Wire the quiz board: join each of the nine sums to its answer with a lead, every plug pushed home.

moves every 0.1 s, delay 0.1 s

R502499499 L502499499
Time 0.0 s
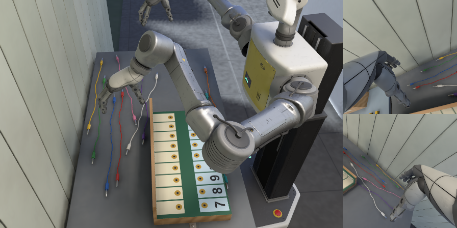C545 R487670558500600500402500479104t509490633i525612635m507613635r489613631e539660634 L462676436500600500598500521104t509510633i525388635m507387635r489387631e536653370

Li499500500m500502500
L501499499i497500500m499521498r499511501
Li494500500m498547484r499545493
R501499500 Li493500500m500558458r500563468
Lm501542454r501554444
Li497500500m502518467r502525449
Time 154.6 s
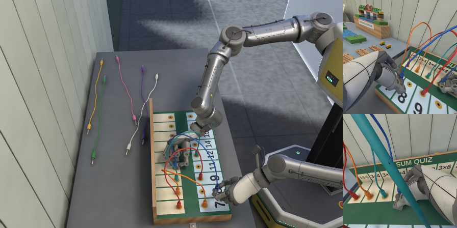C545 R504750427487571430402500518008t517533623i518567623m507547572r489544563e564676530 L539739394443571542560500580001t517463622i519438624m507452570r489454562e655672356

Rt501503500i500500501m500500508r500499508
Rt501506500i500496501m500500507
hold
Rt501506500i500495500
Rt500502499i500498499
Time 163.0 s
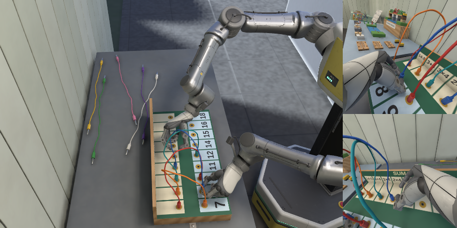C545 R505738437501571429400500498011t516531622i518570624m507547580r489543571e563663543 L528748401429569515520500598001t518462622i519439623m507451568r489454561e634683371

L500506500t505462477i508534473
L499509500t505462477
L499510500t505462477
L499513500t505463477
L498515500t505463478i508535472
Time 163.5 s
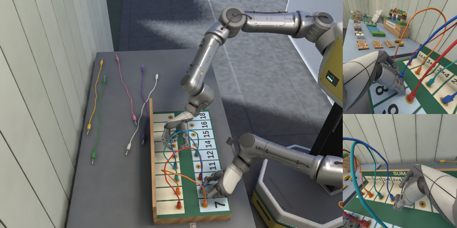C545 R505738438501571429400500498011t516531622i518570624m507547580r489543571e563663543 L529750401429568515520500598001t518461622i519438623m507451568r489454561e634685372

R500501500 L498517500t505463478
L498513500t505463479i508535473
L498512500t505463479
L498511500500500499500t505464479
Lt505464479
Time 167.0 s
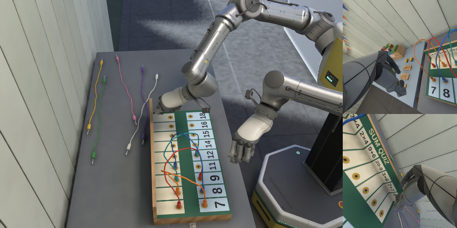C545 R495728480478586546405492469011t516531622i518570624m507547580r489543571e571638526 L551691391498595469574522563011t517469622i518429624m507453580r489457571e643633374

R498497513513498503500e498510496 L488485489489508488500
R498498512512499502500e498510495 L485491485488508488500
R499498510509499502500 L483497482488508488500
R500498507507499502500 L483502480489508488500
R500498505506499502500 L484509482489507488500
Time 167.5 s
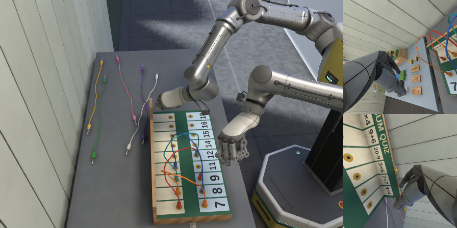C545 R494727486473574562406495466011t516531622i518570624m507547580r489543571e571640524 L543687381514585449587514547011t517469622i518429624m507453580r489457571e636632381

R501498504504500501500e498508499 L486513484489507489500
R501499504502500501500e496509503 L489515487491507491500
R500499504e496508503 L492514491492505493500
R501498501501500500500e498507500 L495511495494504495500
L497508497496503496500
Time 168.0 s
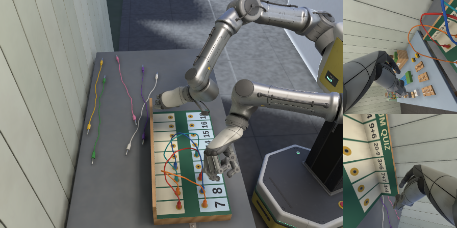C545 R494726488472571565406495465011t516531622i518570624m507547580r489543571e570641525 L537694374521572434593506536011t517469622i518429624m507453580r489457571e630637386

L500504498
R501499501 L501501500
hold
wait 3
R501499500
R500499500
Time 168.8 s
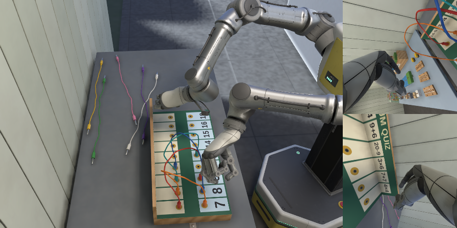C545 R494727488472571565406495465011t516531622i518570624m507547580r489543571e570641525 L537695373521571433594505535011t517469622i518429624m507453580r489457571e629638386

hold
hold
hold
B501499499
B506497497
R501499501 B512494493
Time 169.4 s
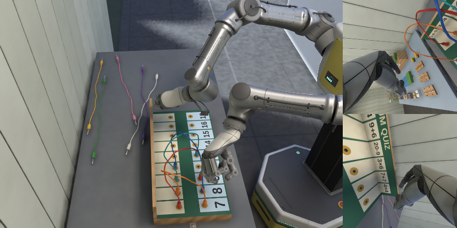C545 R493726488472571565406495465011t516531622i518570624m507547580r489543571e569642526 L536695374521571433594505534011t517469622i518429624m507453580r489457571e628638386

B518491490
B524488486
B530485483
B534483480
B538481478
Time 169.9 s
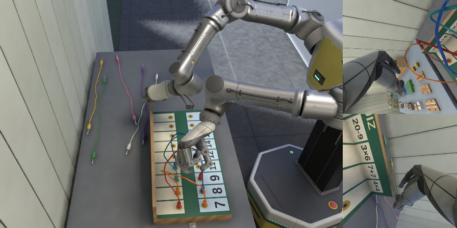C545 R476726502476571567404495471011t516531622i518570624m507547580r489543571e555642535 L512695385517571432596505529011t517469622i518429624m507453580r489457571e606638392

B541478476
B544477474
B546476473
B547476473
B547475473
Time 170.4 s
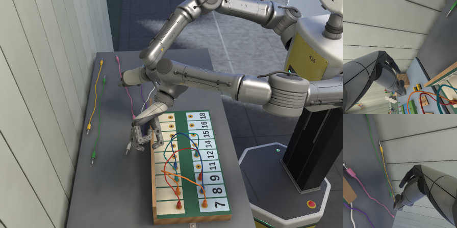C545 R450727527483571569402495480011t516531622i518570624m507547580r489543571e532642553 L475695408511571430598505520011t517469622i518429624m507453580r489457571e568638406

B546475473
B545476473
B543478475
B540480477
B536482479
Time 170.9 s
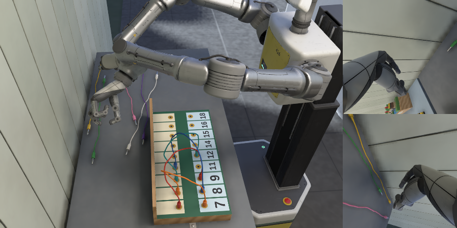C545 R427727556490571570401495490011t516531622i518570624m507547580r489543571e511641573 L439695434504571429599505510011t517469622i518429624m507453580r489457571e533638423

B531484481
B526486484
B521489488
B516492491
B509496495
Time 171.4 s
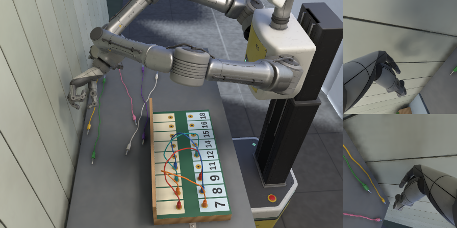C545 R415727573493571570400495495011t516531622i518570624m507547580r489543571e500641585 L421695451500571429600505504011t517469622i518429624m507453580r489457571e514637434

hold
hold
hold
hold
hold
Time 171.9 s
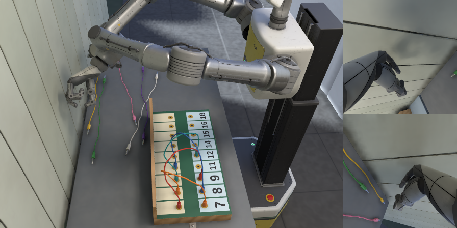C545 R415726573494571570400495496011t516531622i518570624m507547580r489543571e499641585 L421695451499571429600505504011t517469622i518429624m507453580r489457571e512638434

hold
hold
hold
hold
hold
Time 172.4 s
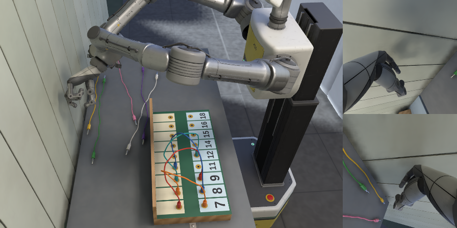C545 R415726573494571570400495496011t516531622i518570624m507547580r489543571e499641585 L421695451499571429600505504011t517469622i518429624m507453580r489457571e512638434

R501503500 L501506500
R501507500 L501513500
R501511501 L501520500
R501514501 L501526500
R501517500 L501532500
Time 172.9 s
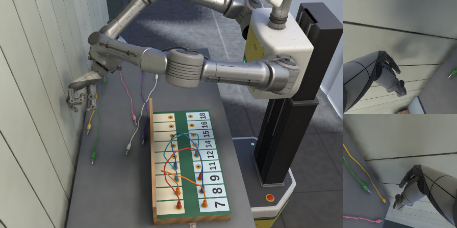C545 R415731573494571570400495496011t516531622i518570624m507547580r489543571e498645584 L420704451500571429600505504011t517469622i518429624m507453580r489457571e511642434

R500520500 L501538499
R500523501500499500500 L501542499
R500524501 L501545499
R501524501 L502546500
R501524500 L502545500
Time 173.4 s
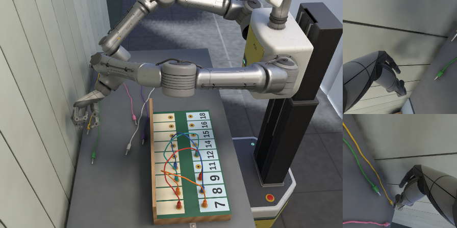C545 R414744573493571570400496495011t516531622i518570624m507547580r489543571e496653582 L420728451500571429600505504011t517469622i518429624m507453580r489457571e507654436

R501525500 L501545499
R501524500 L501545499
R501523501500499501500 L501543499
R501522501 L501541500
R501518501 L501535500
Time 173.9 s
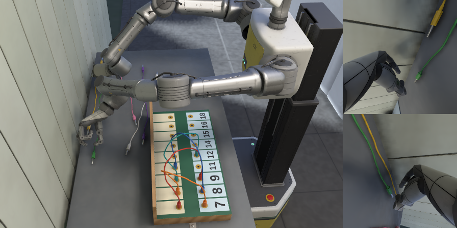C545 R414758573493571570400495495011t516531622i518570624m507547580r489543571e495663580 L420752450500571429600505504011t517469622i518429624m507453580r489457571e504669440

R501515500 L502529500500499500500
R501512499 L502522501
R502509500 L502516500
R502505501 L501510500500501501500
L501505500
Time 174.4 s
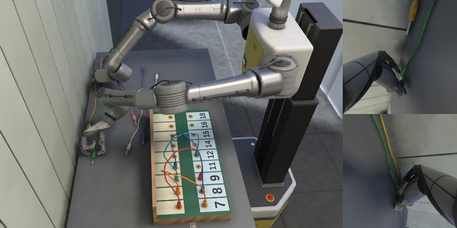C545 R414764573492571570400495494011t516531622i518570624m507547580r489543571e494669578 L420764450500571429600505505011t517469622i518429624m507453580r489457571e503677444

R501501500
hold
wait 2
Rt501503500i500497500 Lt500497501i500504500
R501500500t501505500i500495500 L501500500t500496501i500505500
Ri500495500 Li501505500
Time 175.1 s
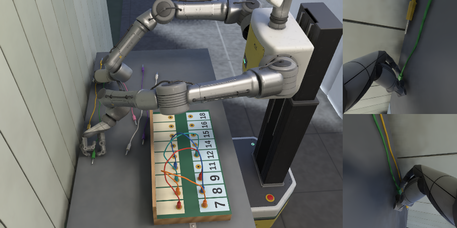C545 R414764573492571570400495494010t517531622i518569624m507547580r489543571e494669578 L420764450500571429600505505010t517468622i518431624m507453580r489457571e503678444

Rt501505500i501495500 Lt501495500i501505500
Rt501505500i501495500 Lt501494500i501505500
Rt501505500i501495500 Li500505500
Rt500502500i500495500 Lt501494500i500505500
Rt500502499i500497498 Lt500498499i500502499
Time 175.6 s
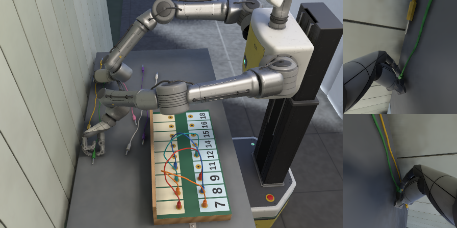C545 R414764573492571570400495494002t517537623i519563624m507547580r489543571e494669578 L420764450500571429600505505003t517465623i519437624m507453580r489457571e503678444

Rt500504498i501495497m500500497r500500497 Lt501495498i501504497m500500497r500500498
Rt500505498 Lt500494498i501505497r500500497
R502499500t500507498i501494497m500500496r500500497 L501500500t501493498m500500496r500500497
R502493498499500500500t501510497i502491496m500500497r500500497 L502494502501500500500t501490497i501508496m500500497r500500497
R502486496498501500500t500508498i501492497m500500497r500500497 L503486502502499501500t501489497m500500497r500500497
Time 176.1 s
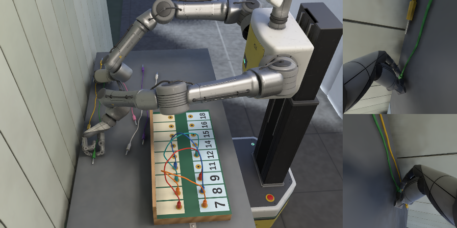C545 R414764573492571570400495494001t517537622i519562623m507547576r489543568e494668578 L420764450500571429600505505002t517464622i519439623m507453577r490457568e503677443

R505480493494502501500t500505499i500495498m500500497r500500497 L507477502505498502500t500491498i501507497m500500497r500500497
R507478490490503502500t500504499i500496498m500500497r500501497 L512471502509497503500t500495498i501504498m500500497r500500497
R509477486487503503500t500504499m500500497 L516467501513497504500t500495498m500500497r500499497e509479471
R510478484485504503500m500501497 L518468501515496505500t500494498i501505498m500500497r500499497e513480467
R510479482483505503500r500502499 L519469501517495505500t500493498i501507497m500500497
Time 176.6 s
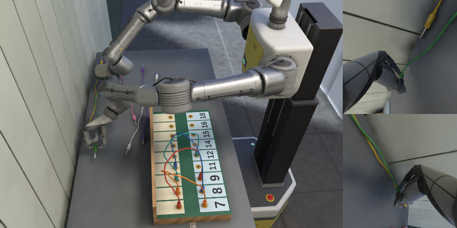C545 R416754567492581558400491500001t517537622i519562624m507547572r489544563e496657584 L425751451498581441599509510002t517463622i519438623m507452572r490456563e507665430

R510481482482505503500t500506498i501494498 L520469501517495505500t500492498m500500497r500499498
R511482486482505503500t500505498i501495498 L521469498517495505500t500491497i501509496m500499497
R511481490482505503500t500505498 L521469494518495506500t501490497i502509496r499499499
R510481491482505503500t500506498i501494497m500500499r500500499 L521469493518495506500t501490497r499498499
R510482491482504503500t500505499i501495498 L521469493517495505500t501490497
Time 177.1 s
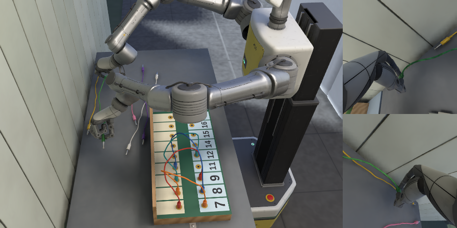C545 R421744557490595529402486513002t517537622i519562624m507548570r489546562e499647595 L436736451493595470596514522001t517463622i519438623m507451568r489455561e520654410

R510483490482504503500t500504499 L521470493518495505500t500491497
R509483490482505503500t500504499 L521470494518495505500t500491496
R510483490482505503500t500504499m500500501r500500501 L521470494517495505500t500491496
R510483489482504504500t500505499 L522470495517495505500t500491497
R510483489483505504500t500505499 L522471496518496505500t500491497
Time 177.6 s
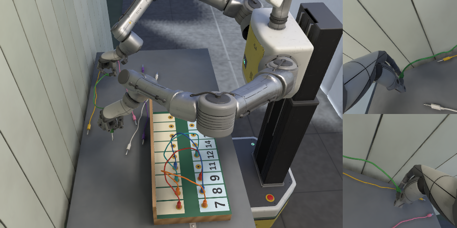C545 R426736550485599497405486526002t517537622i519562624m507548570r489546562e503643607 L446720449484599501592514536001t518463622i520438624m507451568r489453560e537649393

R511483487483505503500 L521471497518496505500t500491497
R511484486482504503500 L521471497517495506500t500491497
R511485487482504503500 L521472497517495506500t500491497
R511484487482505503500e504501512 L521472498518496505500t500491497
R511484487482505503500e503502510 L521472498518496505500t500491497
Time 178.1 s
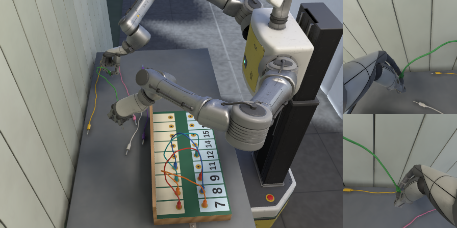C545 R431726541476591467408490539002t517537623i519562624m507548570r489546562e506642615 L457704448473591531587510548001t517463622i520438624m507451568r489453560e556647381

R511485486482504504500 L520472498517496505500t500491497
R510486487483504504500 L520474498516496505500t500491497
R509487489486504503500 L517477499514496505500t500492497i501508496
R507490492488503502500 L514482499511497504500t500491497i501509496
R505493494491502501500 L510487500508498502500t500494498i500506498
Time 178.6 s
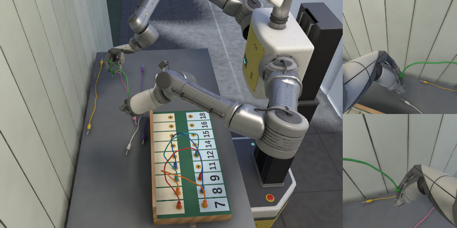C545 R435718533467576444412497548002t517537623i519562624m507548570r489546562e507645620 L467690447461576553582503557001t517463622i519438624m507451568r489453560e572645376

R504495496494501501500 L507491501506499501500t500496499i500504499m500500501r500501501
R503497498 L504494501t500496498i501504498
L502497501501500501500t500496499m500500502r500501502
R501499501499500500500 Lt500496499
hold
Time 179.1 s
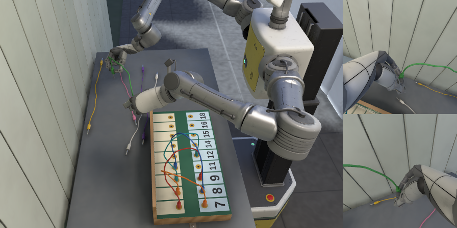C545 R436716531465571439413500549002t517537623i519562624m507548570r489546562e507646621 L469686447459571558582500558002t517463622i519438624m507451569r489454562e575645375

hold
hold
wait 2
R501499502 L501499502
hold
hold
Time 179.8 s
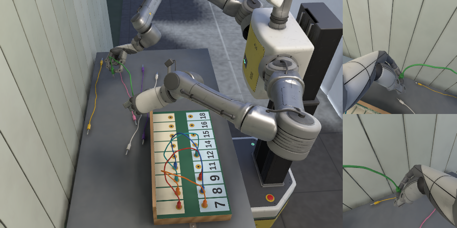C545 R436716531465571438413501549002t517537623i519562624m507548570r489546562e508646622 L469687447459571558582500558002t517463623i519438624m507451570r489454562e575645375

hold
B497500502
Lt500495498m500501501 B488502509
B475503519
B462505529
B452506536
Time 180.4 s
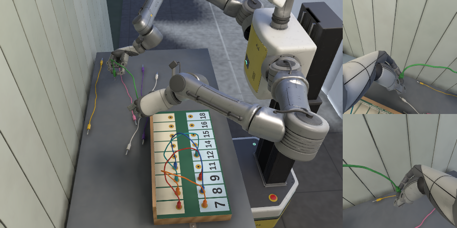C545 R443717524468571437411501546002t517537623i519562624m507548570r489546562e513646615 L478687441457571556579500561002t517463622i519438624m507452570r489454562e593645372

B445506542
B440506545
B438507547
Rt500505498i501496498 B440507545
B446506542
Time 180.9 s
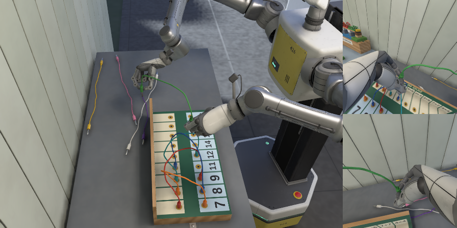C545 R478716494479571433405501531002t517537623i519562624m507548570r489546562e531646596 L527686419448571548568500573002t517463622i519438624m507452570r489454562e651645370

B453505536
R497502502500500500500 B462504529
B474503520
R499500501 B488502510
hold
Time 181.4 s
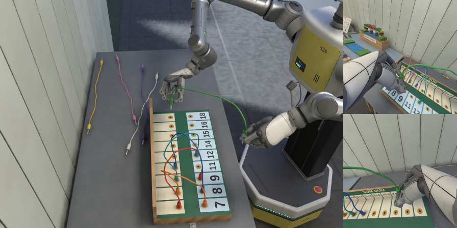C545 R503716479486571431402500520002t518537622i519563624m507548570r489546562e542646587 L560686410443570542560500580002t517463622i519438624m507452570r489454562e682645373

hold
hold
hold
hold
hold
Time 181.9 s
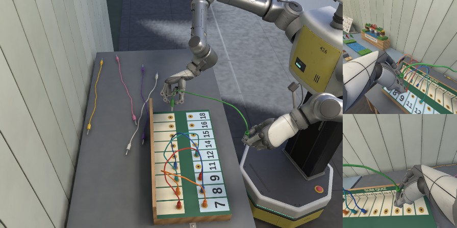C545 R502716478486571431402500520002t518537622i519563624m507548570r489546562e542646587 L559686409443571542559500580002t517463622i519438624m507452570r489454562e683645373

hold
R500500501
hold
hold
hold
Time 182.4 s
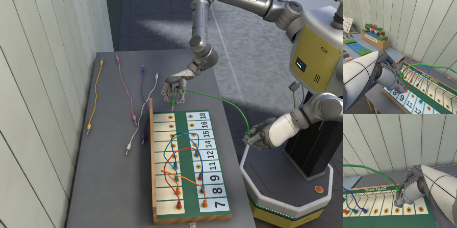C545 R503716478486571431402500520002t518537622i519563624m507548570r489546562e542646587 L559687409443571542560500580002t517463622i519438624m507452570r489454562e683645373

hold
Lt500496498
Lt500496498
Lt499496499
Lt499495499
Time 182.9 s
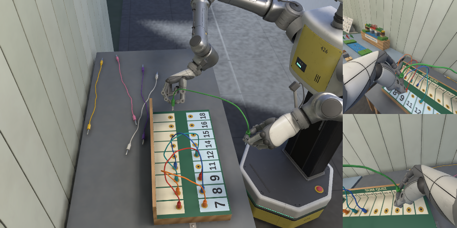C545 R503716478486571431402500520002t518537622i519563624m507548570r489546562e542646587 L559687409443571542560500580002t517463622i519438624m507452570r489454562e683645373

hold
R500503501 L501503501t499495499
R499508501 L501509501t499495498
R499514501 L500517502t499495498
R499520501 L499525501t499495498
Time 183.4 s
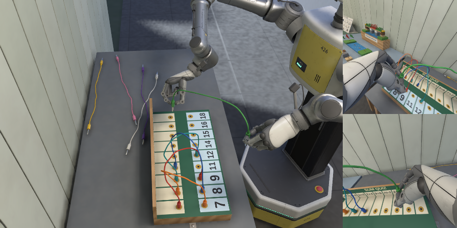C545 R502719478486571431402500520002t518537622i519563624m507548570r489546562e541648586 L559689409443571542560500580002t517463622i519438624m507452570r489454562e682646373

R498528501 L499533501t499495499
R498533501 L500541501t499495499
R500533493 L500545501t500495498
R502528482e495520474 L499547501t500494498i501506498m500499499r500500499
R503518471t500505498i500495498 L499547500t500493497i501507497m500499498
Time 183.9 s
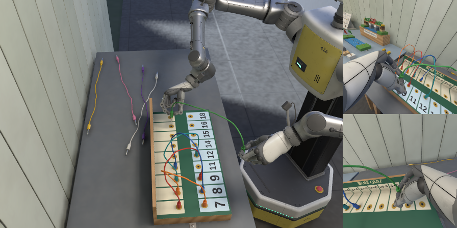C545 R501735476486571431402501520002t518537622i519563624m507548570r489546562e538660580 L558711409443571542560500580002t517463622i519438624m507452570r489454562e677654371

R503510464t500506498i500494498m500500499r500500499 L500548500t500492497i501508496e483521496
R504504462t501507498i501493497 L495545501t500491497i501509496r500499499
R504501462t501508497i502492496m500500498r500500498 L488541501t500490497m500500499
R504500465t501508497 L479531500t500490497
R503499468t500506498i500494498r500501499 L470517499t500490497
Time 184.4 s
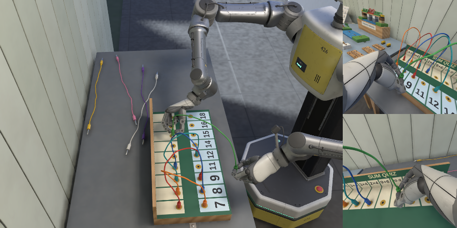C545 R502740456486571431402500520001t518538622i519562624m507548569r489546561e539665560 L554736409443570543560499580002t517463622i519439624m507451568r489453561e666667370

R503499474t500506498i500494498 L469506499t500490497
R502499480t500504499i500496499 L474501500t500490497
R502498485t500504499i501496498m500500501r500499501 L481499500t500490496
R502498490t500504499m500500502r500499502 L487498500t499493497i501507497e485501503
R502499494 L492498501t499496498i501504498e488498503
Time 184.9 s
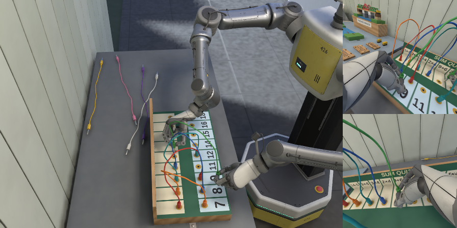C545 R503740443486571431402500520002t518537622i519563624m507548568r489546561e540667550 L540739408443571542560500580001t517463622i519439624m507451568r489453561e655670371

R501499497e502502492 L495499501t499496498m500500501e493500501
R501498499 L497499501t499495498r500501501
R501498500 Lt499495498m500501502
R501501501 Lt499495499
Lt499495499r500500501
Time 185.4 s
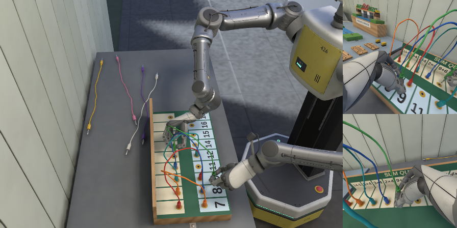C545 R503740441486571431402500520002t518537622i519563624m507548570r489546562e541667548 L538739408443571542560500580002t517463622i519438624m507452569r489454561e653670372

Lt499495499
Lt499495498
Lt499495498
Lt499495498
Lt499495498
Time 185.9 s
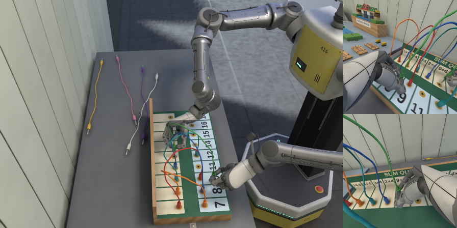C545 R503740441486571431402500520002t518537622i519563624m507548570r489546562e541667548 L538739408443571542560500580002t517463622i519438624m507452570r489454562e653670372

Lt499495499
Rt500505499i501495498 Lt499496499
R501500502t500505498 Lt499496499
R502503502499501501500t500505498 Lt499495498
R502505502498501501500t500505498i501494497m500500499r500500499 Lt499495498
